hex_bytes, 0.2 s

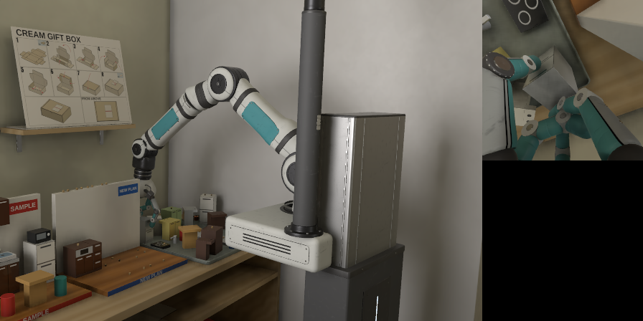R -341 454 1685, -9 99 5, -89 -10 44, 52, tips 0 -56 147, -13 4 121, 14 19 147, -14 19 147, 20 7 93. Base. Camera 534, 0 14 99, 100 -3 0

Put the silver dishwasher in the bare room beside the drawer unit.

800800800800800800D268008008008008008007ED7F8802800800800800800800800800800
